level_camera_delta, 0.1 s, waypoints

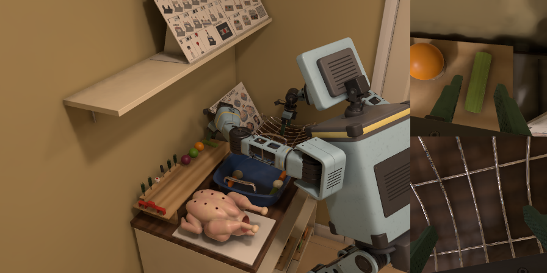R 397 1009 1828, -13 99 7, 48 0 88, 110. L -31 955 1689, -37 88 30, 62 -1 79, 42. Base. Camera 1097, -3 49 87, 100 7 0

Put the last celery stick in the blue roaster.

R500500500500500500500 L495525506500500500500 B500500500
